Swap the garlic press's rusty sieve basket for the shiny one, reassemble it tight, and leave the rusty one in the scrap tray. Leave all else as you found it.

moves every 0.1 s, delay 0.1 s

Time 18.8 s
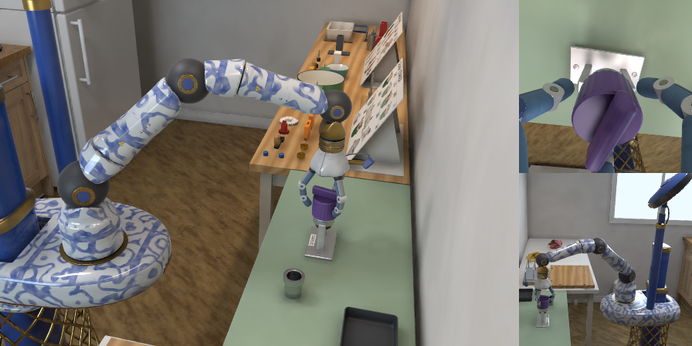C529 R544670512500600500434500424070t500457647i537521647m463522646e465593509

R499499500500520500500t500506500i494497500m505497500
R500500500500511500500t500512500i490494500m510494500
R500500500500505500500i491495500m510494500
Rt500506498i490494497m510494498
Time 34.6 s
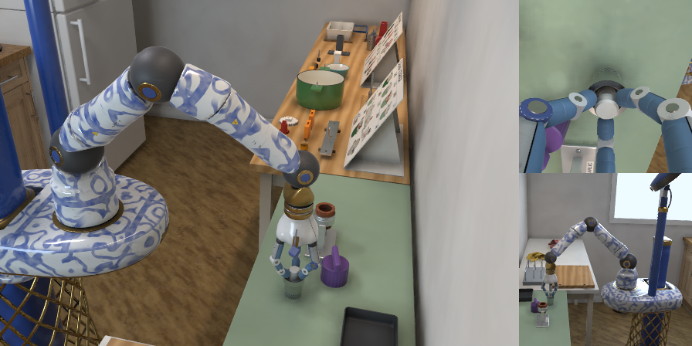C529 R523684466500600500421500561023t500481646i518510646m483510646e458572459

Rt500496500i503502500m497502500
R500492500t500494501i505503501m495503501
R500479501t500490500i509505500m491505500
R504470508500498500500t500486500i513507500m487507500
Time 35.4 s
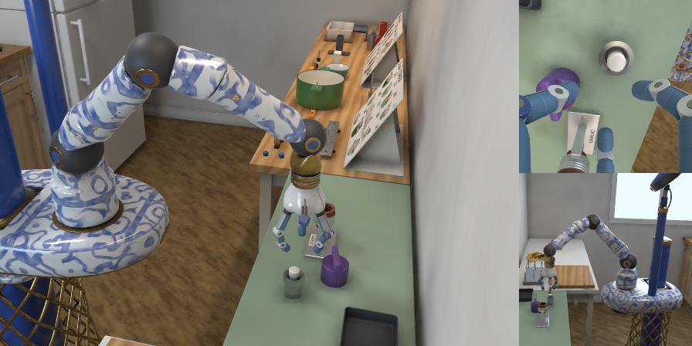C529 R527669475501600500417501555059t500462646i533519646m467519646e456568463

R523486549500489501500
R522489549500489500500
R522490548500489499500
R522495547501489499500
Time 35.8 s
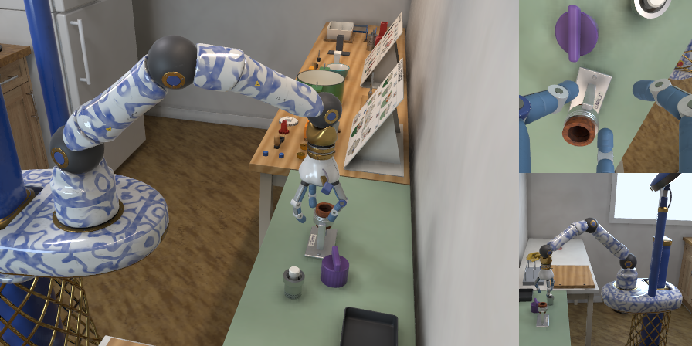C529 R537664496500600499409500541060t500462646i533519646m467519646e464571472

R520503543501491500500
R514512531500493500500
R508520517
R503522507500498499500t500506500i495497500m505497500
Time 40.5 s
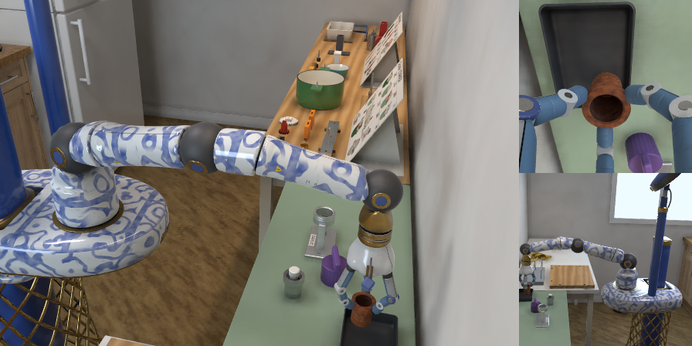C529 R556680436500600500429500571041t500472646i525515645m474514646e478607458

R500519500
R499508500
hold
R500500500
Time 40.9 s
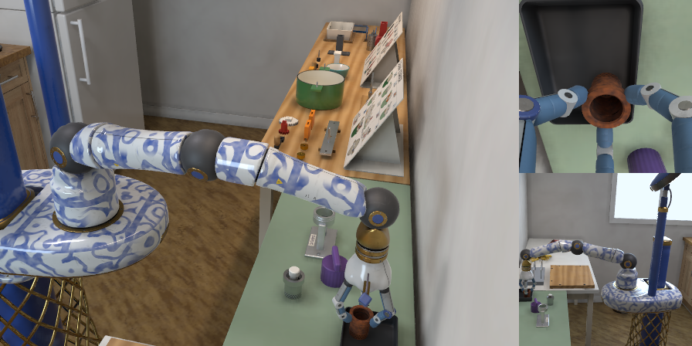C529 R555687436500600500429500570041t500472646i525515645m474514646e478610457

hold
Rt500511496i486492494m514492494
Rt500504499i495497499m505497499
R500499500t500499500i501500500m499500500
Rt500499500i501501500m499500500
Rt500498500i501501500m499501500
Rt500498500i501501500m498501500
Rt500494500i505503500m495503500
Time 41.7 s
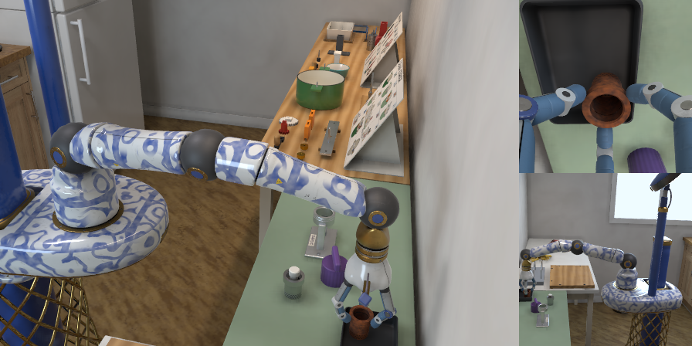C529 R555687436500600500429500570046t500469646i527516646m472515646e478610457

Rt500493500i506503500m495503500
hold
R500499500m498502500
R499490501
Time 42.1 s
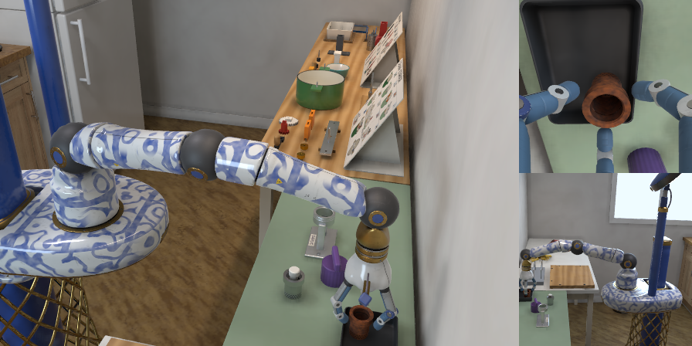C529 R555687436500600500429500570059t500462646i533519646m467518646e478610457

R498480503
R493475506499499495500e483461490
R488476511497499490500e469442485
R481476516495498487500
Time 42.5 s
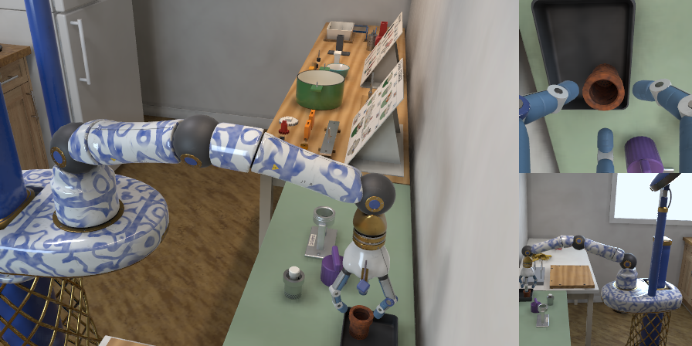C529 R554680438505600498429504570060t500462646i533519646m467519646e475602456

R473479524494497485500
R465484532495496485500
R460490536498495491500
R460496537501495499500
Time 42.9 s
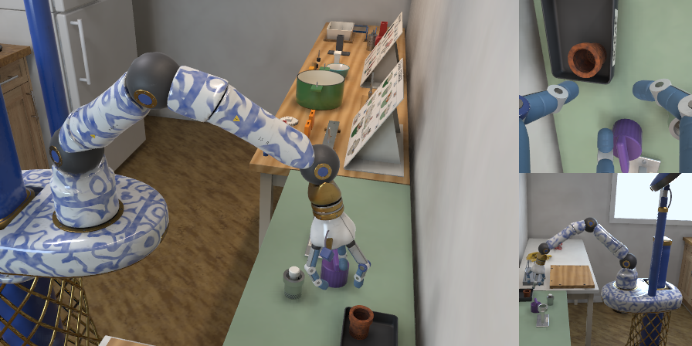C529 R543671448526596491429525566060t500462646i533519646m467519646e458574456

R462502536503495508500
R465508533505496516500
R473514527506497520500
R482517518506497519500
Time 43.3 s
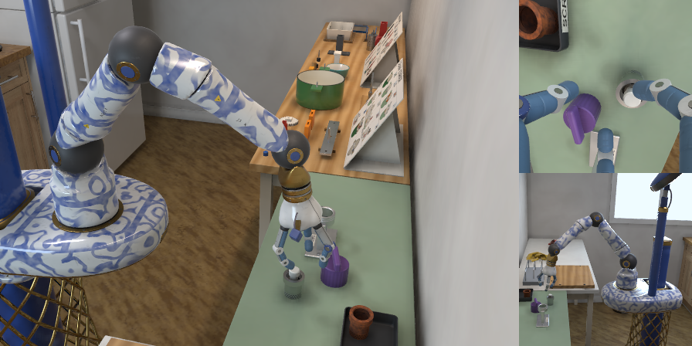C529 R527672462514599496423514562060t500462646i533519646m467519646e450564460

R492512509504498512500
R497505504
hold
hold
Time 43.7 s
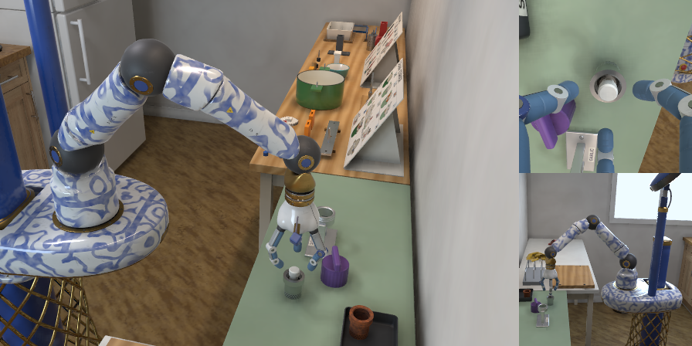C529 R523676466501600500421500561060t500462646i533519646m467519646e455569459

hold
hold
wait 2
R500510500
R500519500
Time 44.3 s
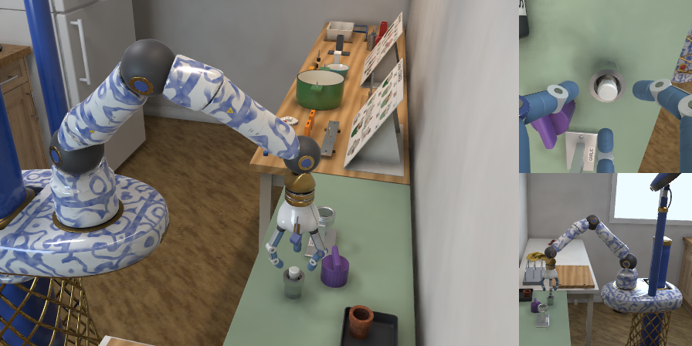C529 R523676466500600500421500561060t500462646i533519646m467519646e455569459

R500522500
R500519500t500502500i498499500m502499500
R500516500t500507500i494496500m507496500
R500513500500500500500t500502500i499500500m501499500
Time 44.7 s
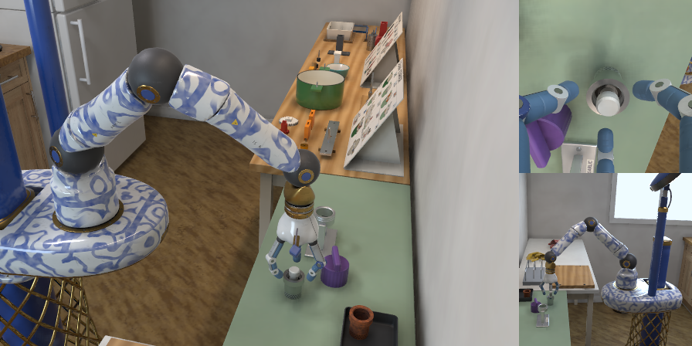C529 R523684466500600500421500561060t500462646i533519646m467519646e458573458

R500508500t500504500i494496499m507496499
Rt500501500i499500500m502499500
Rt500504501i497498501m504498501
Rt500504501i497498501m503498501
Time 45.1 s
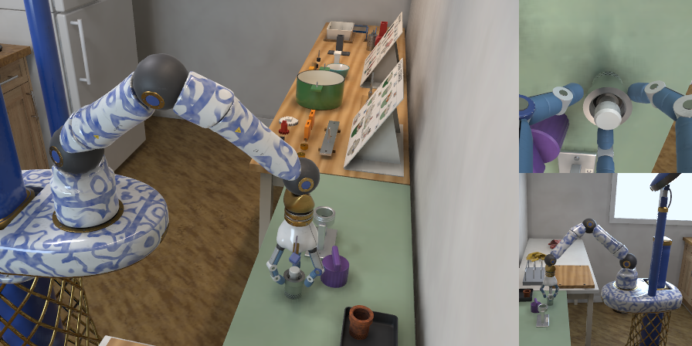C529 R523688466500600500421500561048t500467646i528516646m473516646e460575457

Rt500504500m504498500
Ri497498499m504498499
Rt500508497i489494496m511494496
Rt500514494i481489492m519489491
Rt500516494i479488491m521488490
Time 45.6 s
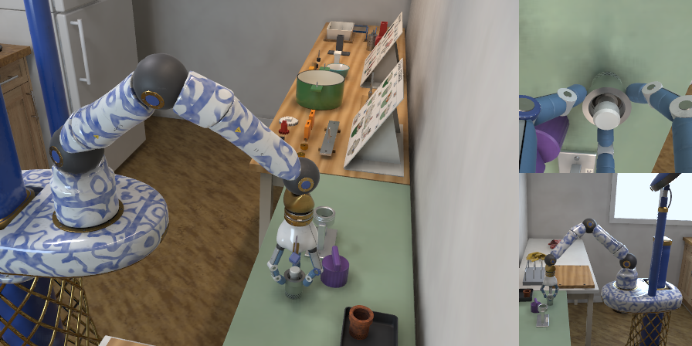C529 R523688466500600500421500561043t500471647i527515647m475515647e460575458

hold
Rt500515494
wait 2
R500487500
R501474502
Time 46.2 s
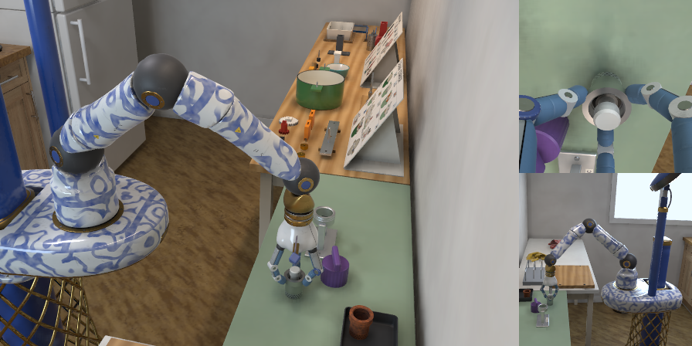C529 R523688466500600500421500561041t500472646i526515646m476514646e460575457

R504467510500498500500
R509467520500495500500
R514470530500493500500
R517474538500492500500
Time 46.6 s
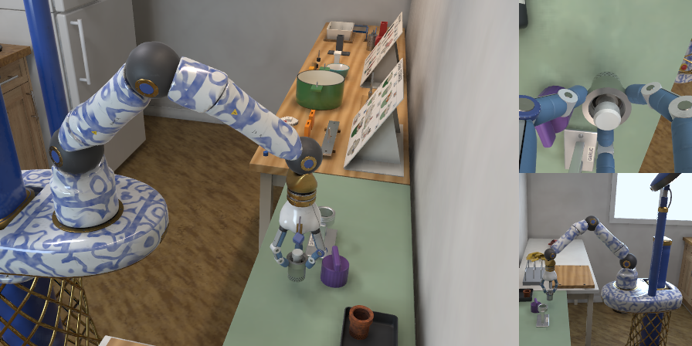C529 R525676470500600500419500558041t500472646i526515646m476514646e457570460

R520478543500491501500
R521480545500490501500
R520482544500490500500
R520482545500490499500
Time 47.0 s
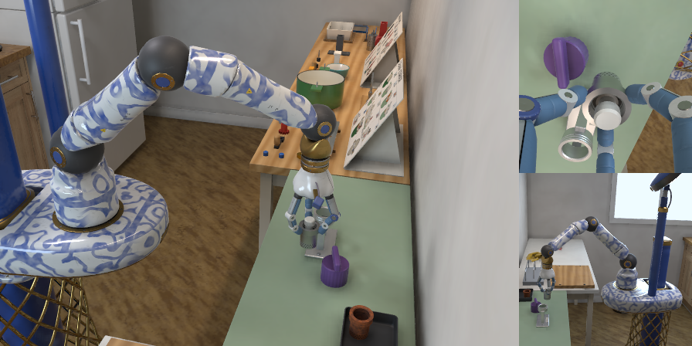C529 R533667487499600500412500547041t500472646i526515646m476514646e461570468

R520484544501490500500
R520486543501490500500
R516493535500492500500
R511500525500495499500
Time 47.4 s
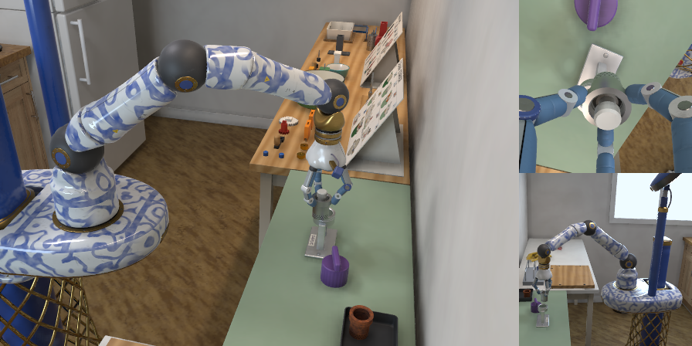C529 R541660505499600500406499534041t500472646i526515646m476514646e468574477

R506502513500497499500
hold
hold
hold
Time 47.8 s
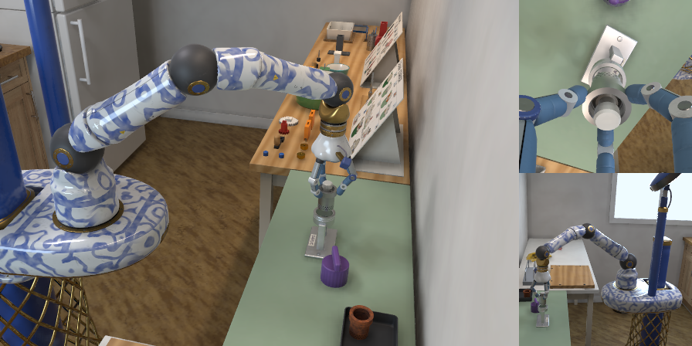C529 R544660512500600500404500529041t500472646i526515646m476514646e472577481

R499504500
R499509500
R500511500
R500512500
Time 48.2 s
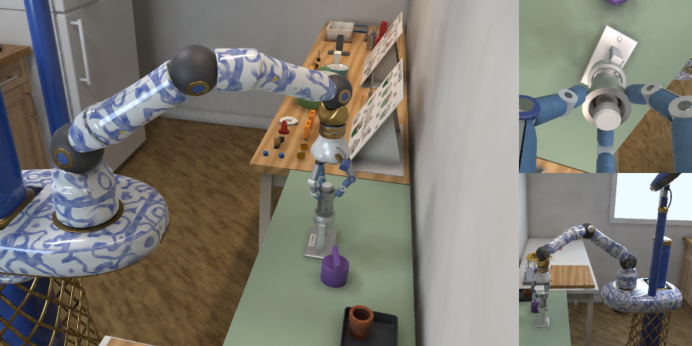C529 R544662512500600500404500529041t500472646i526515646m476514646e472578481

R500516500
R499520500
R500522500i481487490
R500520500
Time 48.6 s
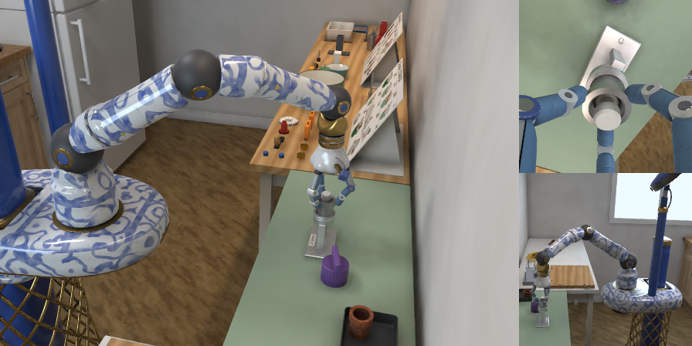C529 R544669512500600500404500529041t500472646i526515646m475514646e473580481

R500511500
hold
hold
R500501500i481489491m519489491
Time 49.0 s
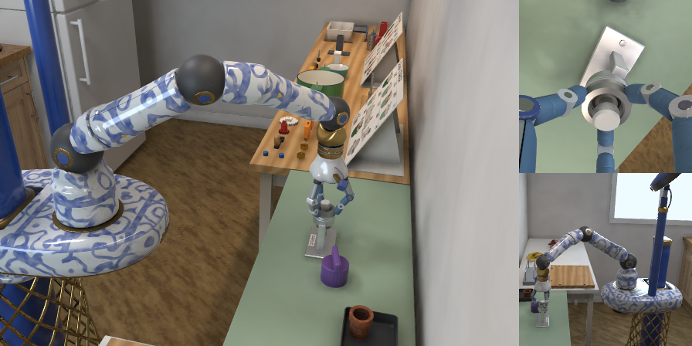C529 R544674512500600500404500529041t500471646i526514646m476514646e475582481

Rt500512496i485492494m515491494
R500500500t500504499i495497499m505497499
Rt500499500i501500500m499500500
Rt500499500i501500500m499501500
R500500500t500498500i501501500m499501500
Rt500498500i501501500m498501500
Rt500494500i505503500m494503500
Rt500494500i506504500m493504500
Rt500495500i504503500m495503500
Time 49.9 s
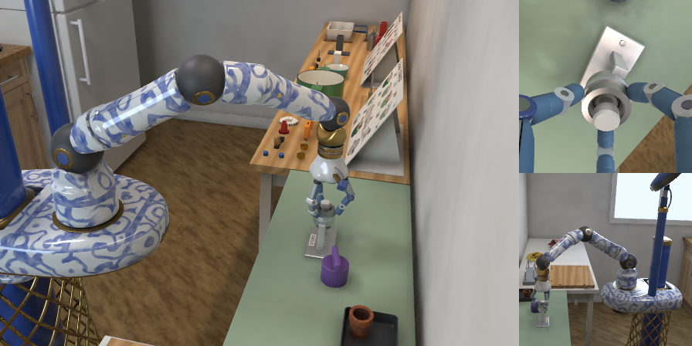C529 R544674512500600500404500529050t500467646i529516646m472516647e475582481

hold
R500493500t500496500i503502500m497502500
R500479500t500491500i507504500m492505500
R500468498t500489500i509506500m490506500
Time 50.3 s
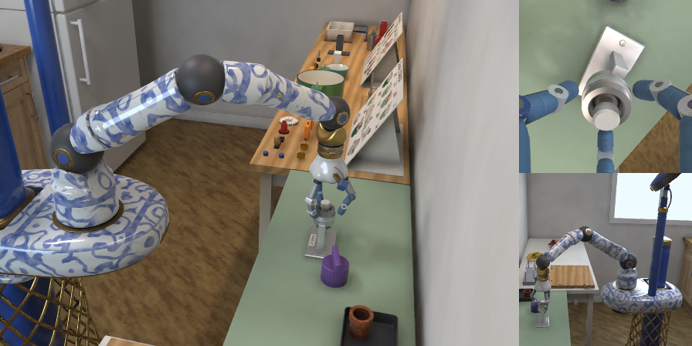C529 R544673512500600500404500529061t500461646i534519646m467519647e474582481

R500465495500501500500
R501474487500503501500
R503486474500505501500t500498500i502501500
R504501462500507501500
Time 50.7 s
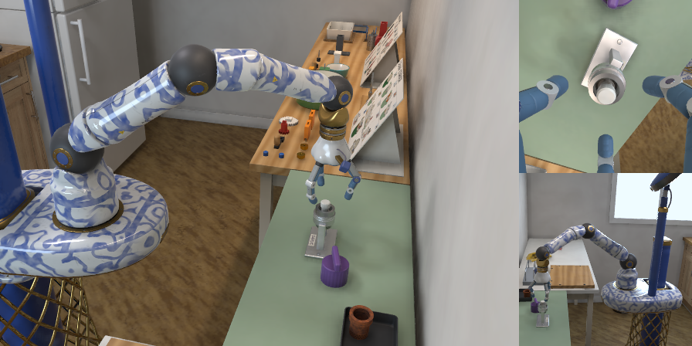C529 R544660510500600500405500531082t500451646i542525646m457525647e471577480

R505512453500510500500
R506521450500510500500
R506527453500509500500
R505530461500508500500
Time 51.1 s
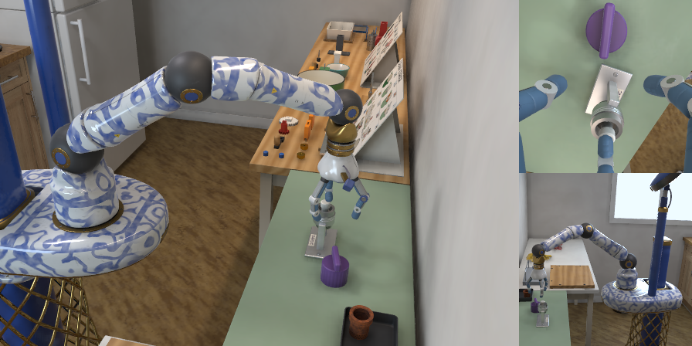C529 R547664492500600500409500542083t500450647i543525646m457525647e471579473

R502529475500505500500
R501522487499503500500
R500511495
R500503499
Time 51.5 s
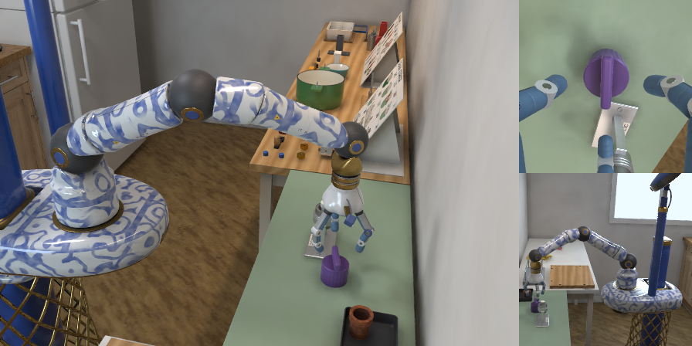C529 R548676480499600501413499550083t500450647i543525646m457525647e473585468

hold
hold
hold
R500511499
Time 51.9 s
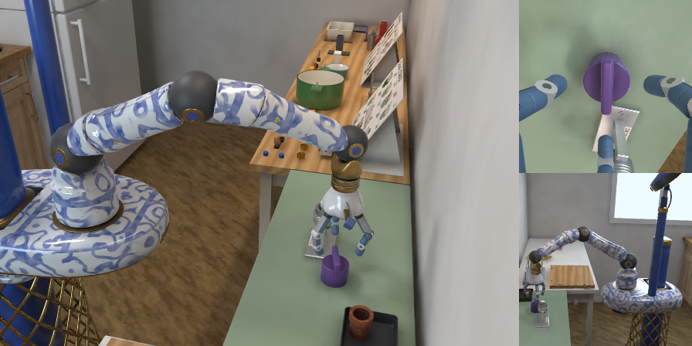C529 R548677480499600500413499550083t500450647i543525646m457525647e473586468

R500522497
R501530497
R500531499t500503500i498498500m502499500
R500528501t500509500i493496500m507496500
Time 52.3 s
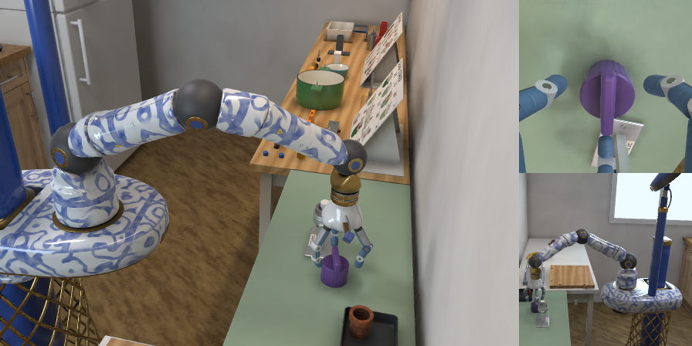C529 R548686479499600500413499550083t500450647i543525646m457525647e475589467

R500524501t500512500i490494500m510494500
R500514500t500512500i490494500m510494500
R500505500t500501500i499499500m502499500
Rt500509498i488493497m512493497
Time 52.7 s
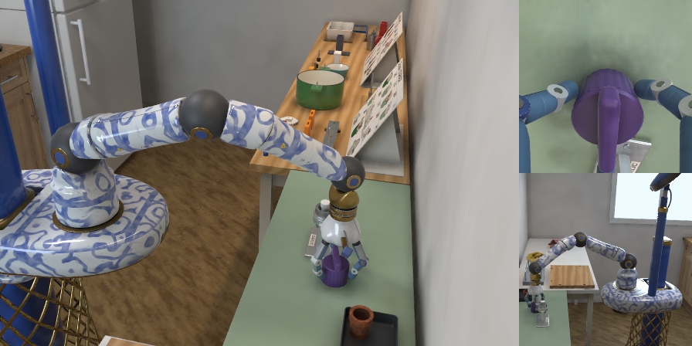C529 R548694479499600500413499550060t500463647i534519647m466520647e477594467

Rt500521493i474485489m526485489
Rt500532487i462478479m538478479
Rt500532486i462478478m538478478
Ri463479479
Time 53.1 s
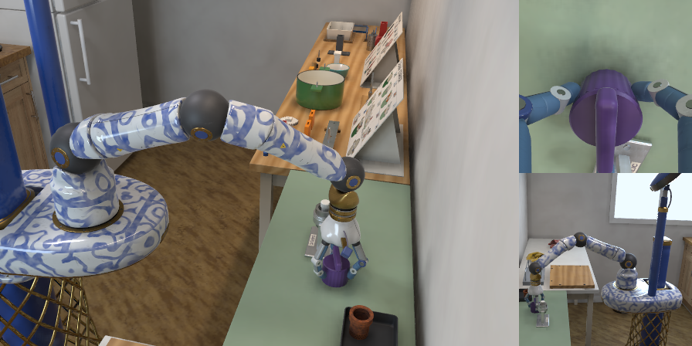C529 R548694479499600500413499550055t500465646i531518645m469518646e477594467

hold
Rt500530487
hold
R499497500
R499484500
R500469500
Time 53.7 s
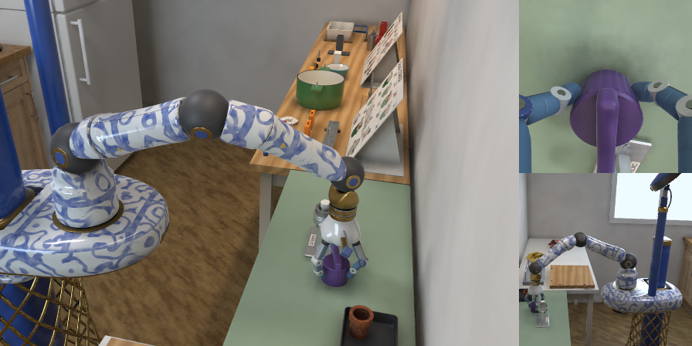C529 R548694479499600500413499550055t500465646i531518645m469518646e477594467

R500456501
R499450503500499500500e488479500
R498451513500497500500
R497457525500495500500
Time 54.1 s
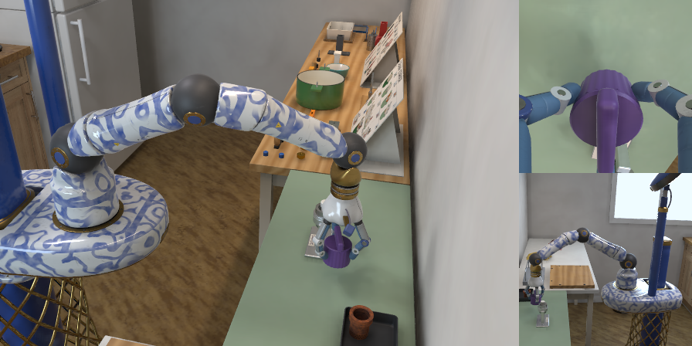C529 R548678480500600500413500549055t500465646i531518645m469518646e473586468

R495464539501492500500
R494469546501491500500
R493473550500490500500
R494478550500490500500
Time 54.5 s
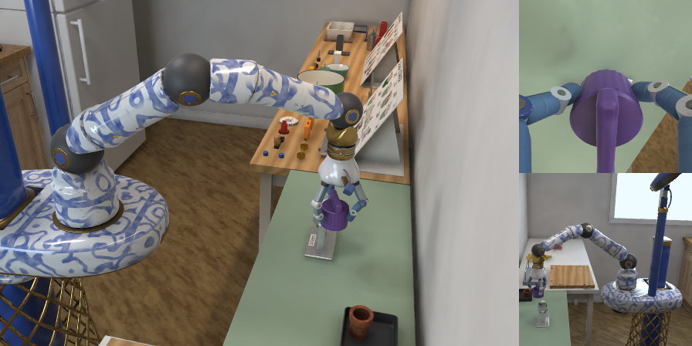C529 R546662494500600500408500540055t500465646i531518645m469518646e470578473

R495491539500492501500
R497502526500495501500
R499506513
R499502504501499500500
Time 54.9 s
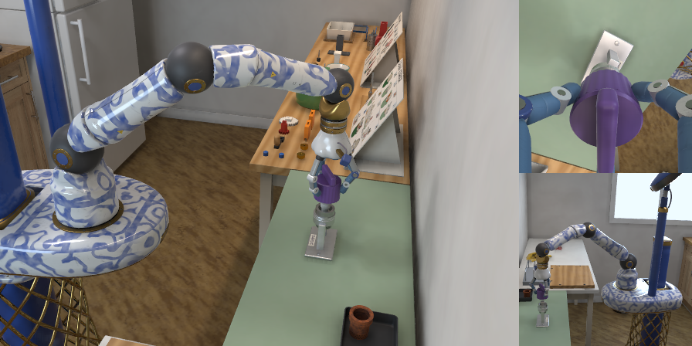C529 R544657511500600500404500529055t500465646i531518645m469518646e471576481

hold
R500499499
R501502500
R500512501
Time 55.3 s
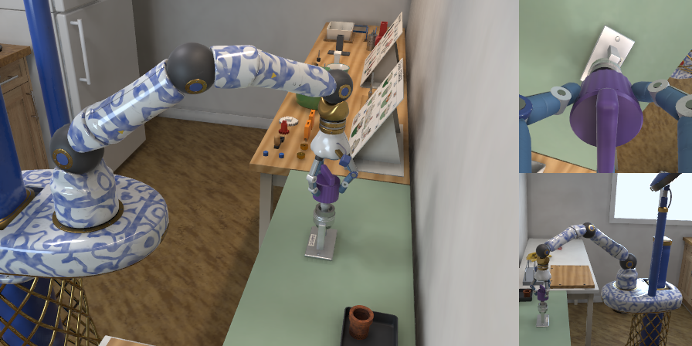C529 R544658512500600501404500529055t500465646i531518645m469518646e471576481

R500522501
R500523501
R500518500
R500514499
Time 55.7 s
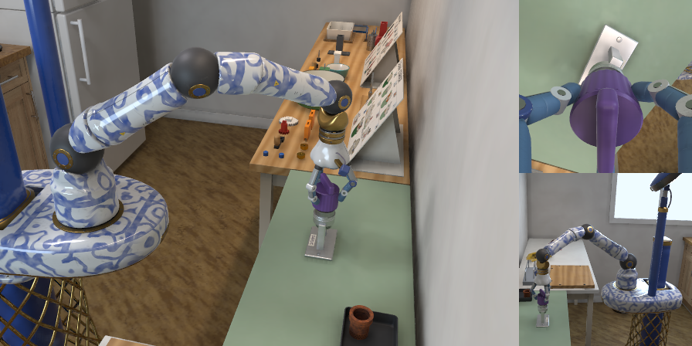C529 R544665512500600501404499529055t500465646i531518645m469518646e473579481

R500512500
R500508500
hold
hold
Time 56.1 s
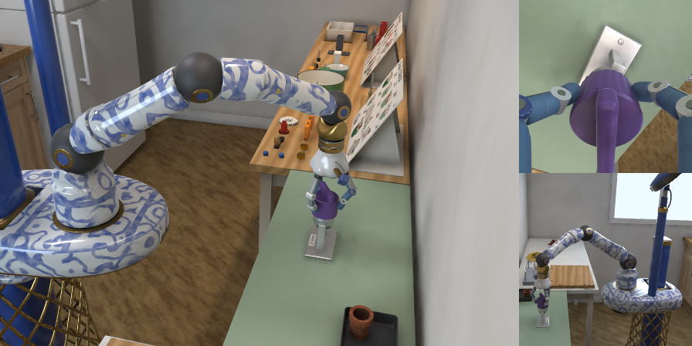C529 R544670512500600501404500529055t500465646i531518645m469518646e474581481

R500501500500511500500
R500501500500524500500
R500501500500539500500i462480479
R500501500500549499500
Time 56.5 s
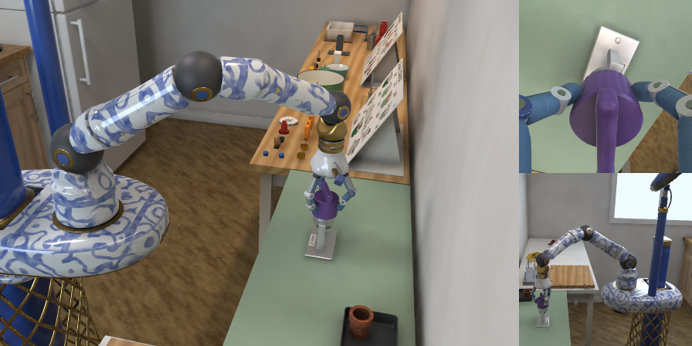C529 R544670512500600500410500543055t500465646i531518645m469518646e474580482

R500500500501554499500
R500500500501556500500
R500500501501556500500
R501500501500555500500
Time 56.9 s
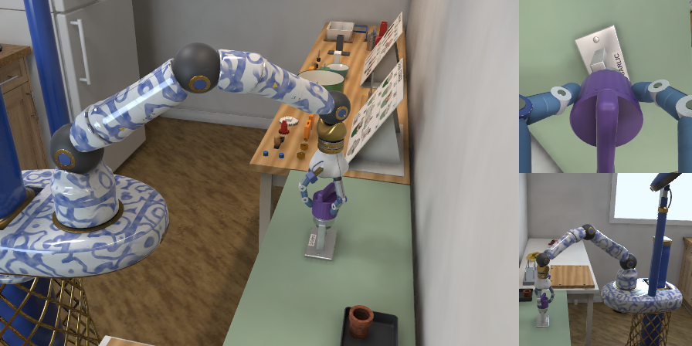C529 R544670512500600500463500593055t500465645i531518645m469519646e473578486

R501500501500555499500
R501500501501555499500
R501500501501555499500
R501500501501555499500
